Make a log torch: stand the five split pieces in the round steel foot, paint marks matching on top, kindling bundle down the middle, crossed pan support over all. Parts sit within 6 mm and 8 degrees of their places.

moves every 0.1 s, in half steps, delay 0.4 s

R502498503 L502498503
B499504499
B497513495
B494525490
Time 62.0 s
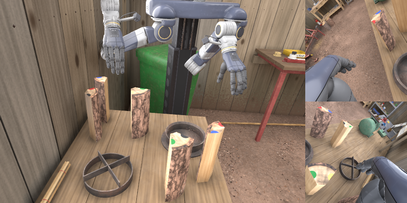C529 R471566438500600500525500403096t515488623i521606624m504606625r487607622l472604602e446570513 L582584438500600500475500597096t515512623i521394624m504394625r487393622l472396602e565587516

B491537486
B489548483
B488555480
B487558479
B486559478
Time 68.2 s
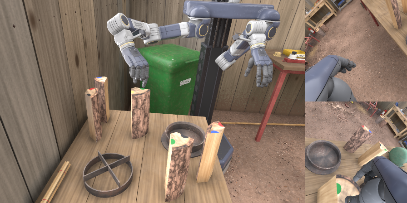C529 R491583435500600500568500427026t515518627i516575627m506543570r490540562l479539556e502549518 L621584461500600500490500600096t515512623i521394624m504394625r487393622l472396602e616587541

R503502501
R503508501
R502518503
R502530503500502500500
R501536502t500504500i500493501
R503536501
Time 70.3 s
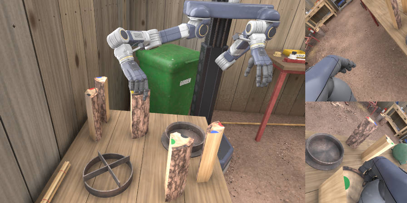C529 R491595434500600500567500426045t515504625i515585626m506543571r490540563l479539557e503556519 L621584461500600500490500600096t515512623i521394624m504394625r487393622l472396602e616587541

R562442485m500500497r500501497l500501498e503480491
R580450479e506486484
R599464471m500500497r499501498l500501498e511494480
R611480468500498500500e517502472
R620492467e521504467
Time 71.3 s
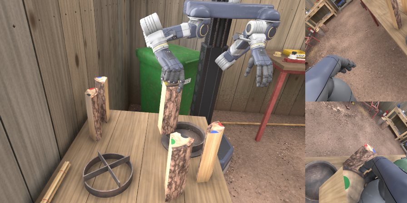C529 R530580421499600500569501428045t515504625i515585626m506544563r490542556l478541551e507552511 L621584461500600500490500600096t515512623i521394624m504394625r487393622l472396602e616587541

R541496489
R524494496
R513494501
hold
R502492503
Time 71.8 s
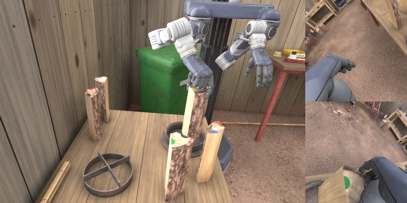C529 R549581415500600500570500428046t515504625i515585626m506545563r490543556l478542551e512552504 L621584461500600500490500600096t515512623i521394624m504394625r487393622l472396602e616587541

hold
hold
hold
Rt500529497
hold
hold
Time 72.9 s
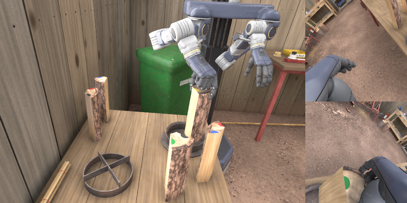C529 R551581415500600500570500428046t514504625i515585626m506545563r490543556l478542551e513552503 L621584461500600500490500600096t515512623i521394624m504394625r487393622l472396602e616587541

R502518503
R502522506
R502522506
R502522503
R502518503
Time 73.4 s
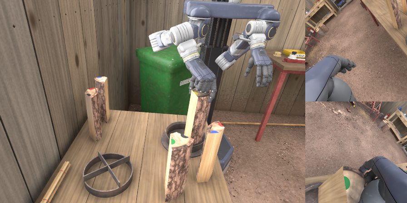C529 R551586415500600500570500429046t514504625i515585626m506545563r490543556l478542551e513555504 L621584461500600500490500600096t515512623i521394624m504394625r487393622l472396602e616587541

R502512503e500502500
R502506503
hold
hold
Rt503529497
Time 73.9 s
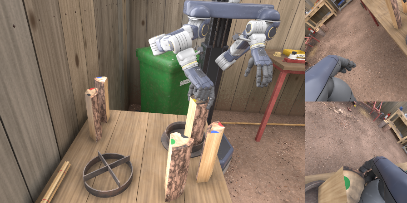C529 R551593415500600500570500429046t514504625i515585626m506545563r490543556l478542551e513559505 L621584461500600500490500600096t515512623i521394624m504394625r487393622l472396602e616587541

hold
R502498503t502522499i502478498
R502502503t500507500i501493500
R502506503t499499500i500501500
Rt499498500i500502500
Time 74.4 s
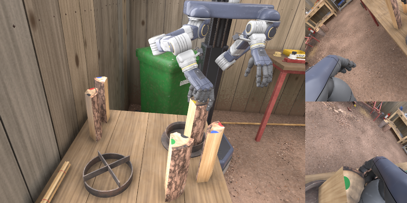C529 R551593415500600500570500429046t515504625i515585626m506545563r490543556l478542551e513559505 L621584461500600500490500600096t515512623i521394624m504394625r487393622l472396602e616587541

Rt500497500i500503500
Rt500497500i500504500
hold
Rt501500500i500504500m500499505r500499502l500499501
Rm500499506r500498506l501498505
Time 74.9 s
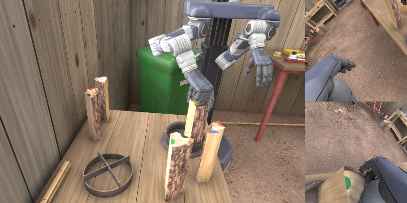C529 R551595415500600499570499429051t514501624i515588626m506545563r490543556l478542551e513560505 L621584462500600500490500600096t515512623i521394624m504394625r487393622l472396602e616587541

R501492502m500500506r500499505l500498504
R501478502i500501500m500500506r500499503l501498506
R501458504m500499505r500498503
R499438506m500499504r500498503l501500504
R490424510500504500500t500503500i500498500r500500504l500500502e495458496
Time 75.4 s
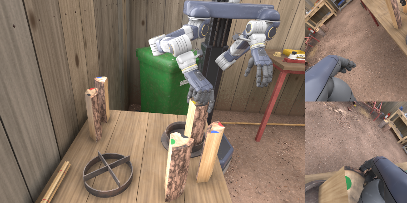C529 R551594415500600500570500429054t515500624i515593626m506544568r490541561l478540555e513560505 L621584462500600500490500600096t515512623i521394624m504394625r487393622l472396602e616587541

R476418514500510500500t500510501i501491501m500500499r500501501l500501500e487452506
R454428521500518500500t500504500i501497500m500500501r500501502l500500501
R433450533500526500500t500498500i500501500
R414472541500532500500m500500501
R401490546500536500500e461502563
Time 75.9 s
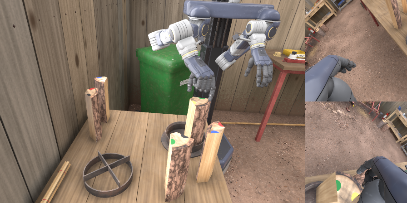C529 R548578417500600499567500426049t515503625i515591626m506544574r490540565l479539559e511551505 L621584461500600500490500600096t515512623i521394624m504394625r487393622l472396602e616587541

R396500549500538500500e462504569
R394502550500540500500e466500571
R394502550500540500500
R394502550500540500500
R394502550500540500500
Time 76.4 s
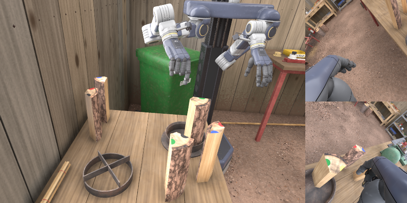C529 R523571428500600499542499409051t515501625i515591626m506544574r490540566l479539560e501549521 L621584462500600500490500600096t515512623i521394624m504394625r487393622l472396602e616587541

R393502549500540500500e487496552
R393502549501540502500e490488546
R394502550501540502500e494496541
R396504549500540500500e496500537
R397508548500538500500e496498527
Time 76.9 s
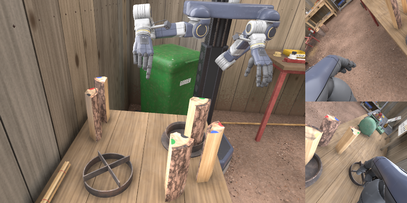C529 R493572441500600499504499400051t515501625i515591626m506544574r490540566l479539560e495550539 L621584462500600500490500600096t515512623i521394624m504394625r487393622l472396602e616587541

R401514546501536502500e499500523
R408522543500534500500e498502516
R424528537500530500500
R439532532501524502500
R455528523501518502500
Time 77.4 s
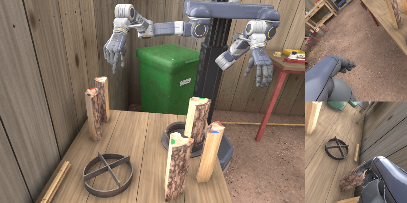C529 R463575454500600500467500406051t515501625i515591626m506544574r490540566l479539560e494549549 L621584462500600500490500600096t515512623i521394624m504394625r487393622l472396602e616587541

R471518515498512501500
R487510509
R496502505501502502500
hold
hold
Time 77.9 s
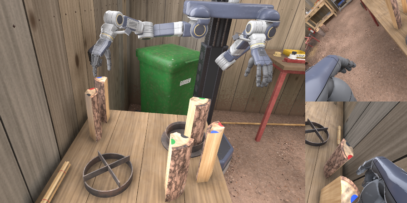C529 R447583461501600500448500415051t515501625i515591626m506544574r490540566l479539560e494552551 L621584462500600500490500600096t515512623i521394624m504394625r487393622l472396602e616587541

hold
R502498503
hold
R501506502
R503514501
R503524501
R501532502t500503500i500498500
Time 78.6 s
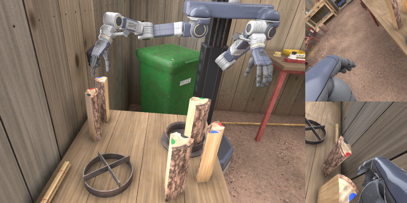C529 R446583462500600500447500415051t515501625i515591626m506544574r490540566l479539560e494552551 L621584462500600500490500600096t515512623i521394624m504394625r487393622l472396602e616587541

R501536502t500504500i500497500e502514503
R501534502
R502526503t500504500i500498500
R502518503i500497500
R502508503t500503500
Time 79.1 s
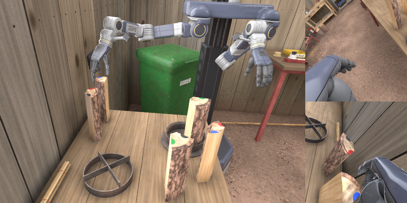C529 R446589462500600500447500415050t515502625i515591626m506544574r490540566l479539560e494555551 L621584462500600500490500600096t515512623i521394624m504394625r487393622l472396602e616587541

Rt500503500i500497500
Rt500503500i500497500
Rt500503500
Rt500498500i500497500
Ri500497500
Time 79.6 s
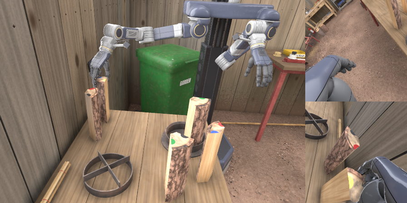C529 R446596462500600500447500415043t515507625i515587626m506544574r490540566l479539560e495558552 L621584462500600500490500600096t515512623i521394624m504394625r487393622l472396602e616587541

Ri500497500
Ri500496500
Ri500496500
R503498501i500499500
Rt500508500i501492499m500500499r500500499l500500499
Rt501519499i502482497m500500497r500500497l500500497
Rt502529496i503473494l501500497
Rm500500497r500500497
R501494502t502529495i503472493m500500497r500500497l501501497
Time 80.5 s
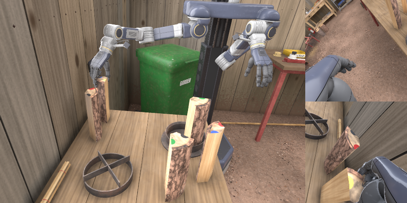C529 R446596461500600500447500415040t515506625i515580626m506544574r490540566l479539560e495558552 L621584462500600500490500600096t515512623i521394624m504394625r487393622l472396602e616587541

R501488502m500500497
R506476498m500500497r500500497
R512460497m500500497r500500497l500500498
R523448491498498501500
R536442483498496501500m500500497r500501497l500500498
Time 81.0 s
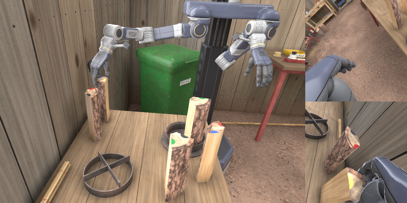C529 R446596461500600501447501415036t515510625i515578625m506544570r490540562l479540556e495558552 L621584462500600500490500600096t515512623i521394624m504394625r487393622l472396602e616587541

R555444470500496500500e499472484
R573450458500494500500e499470477
R586464449500494500500m500501498r499501499l500501499e500478468
R599480443500494500500e503488462
R605490438500494500500e506492455
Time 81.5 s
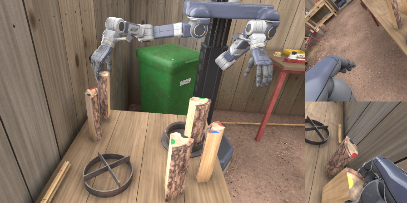C529 R452585458500600500448500414036t515510625i515578625m506544565r491541558l479540553e494552550 L621584462500600500490500600096t515512623i521394624m504394625r487393622l472396602e616587541

R607496437499494498500r500501499l500501499e508494448
R609498436499494498500e512496443
R609498436500492500500e517496436
R609498436500492500500e521492430
R609498436500494500500e527492429
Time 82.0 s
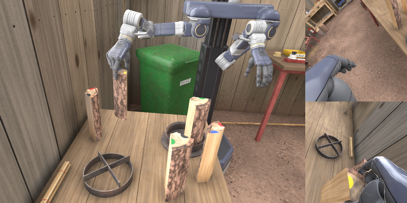C529 R477579441500600500453500412036t515510625i515578625m506545563r490542556l478541552e495548539 L621584461500600500490500600096t515512623i521394624m504394625r487393622l472396602e616587541

R607496437500494500500e533492427
R607496437498494501500e539490425
R600500444498494501500e543494428
R587498450500494500500e542494438
R571496462499496498500e538494450
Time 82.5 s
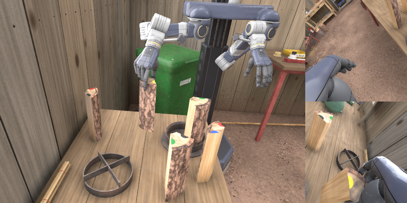C529 R507580422500600500459500409036t515510625i515578625m506545563r490542556l478542551e501546520 L621584461500600500490500600096t515512623i521394624m504394625r487393622l472396602e616587541

R553496471
R535494481498498501500
R520494491
R512494499
hold
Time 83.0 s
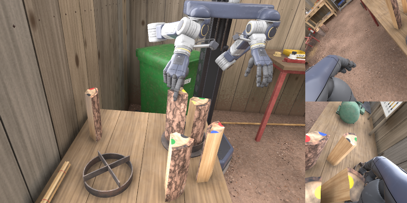C529 R531581408500600500464500407036t515510625i515578625m506545563r490542556l478542551e512545504 L621584461500600500490500600096t515512623i521394624m504394625r487393622l472396602e616587541

hold
hold
R502496506
R504496509
R506498515
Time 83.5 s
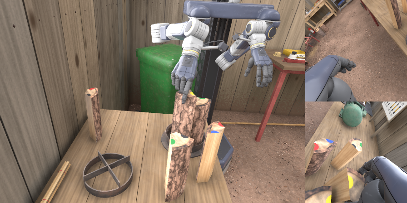C529 R534581405500600500464500407036t515510625i515578625m506545563r490542556l478542551e514544502 L621584462500600500490500600096t515512623i521394624m504394625r487393622l472396602e616587541

R506500520
R507500524
R508500526
R506500523
R506500520
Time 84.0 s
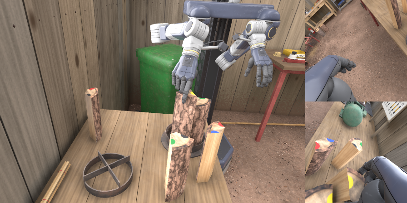C529 R535582407500600500464500407036t515510625i515578625m506545563r490542556l478542551e512545504 L621584461500600500490500600096t515512623i521394624m504394625r487393622l472396602e616587541

R506502513502502499500
R503506508
R503510505500500500500e500504500
R502516503e498506504
R502520503e500508500
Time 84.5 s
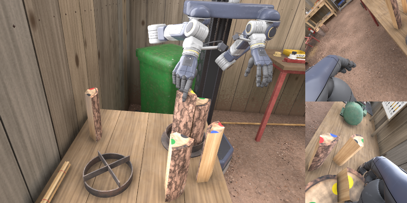C529 R536583413500600500464500407036t515510625i515578625m506545563r490542556l478542551e510547507 L621584462500600500490500600096t515512623i521394624m504394625r487393622l472396602e616587541

R502522503
R502522503
R502520503
R502514503
R502508503
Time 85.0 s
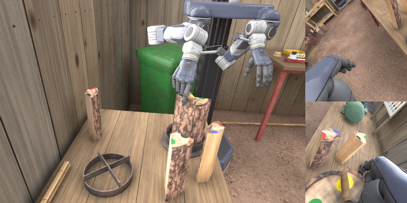C529 R536589413500600500464500407036t515510625i515578625m506545563r490542556l478542551e509549507 L621584462500600500490500600096t515512623i521394624m504394625r487393622l472396602e615588541

hold
hold
hold
R501502502t500514499i501485498
R501508502t500499500i500499500
